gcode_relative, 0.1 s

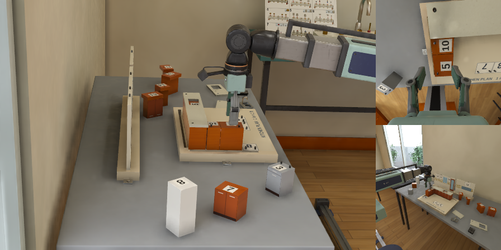R 633 -77 102, 0 0 -100, -2 -100 0, 59. Camera 896 1551 717, -8 -93 -37, -100 6 5

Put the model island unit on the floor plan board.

G91 G1 X3.1 Y21.4 Z0.9 A0.0 B0.0 C-2.3 S70.4
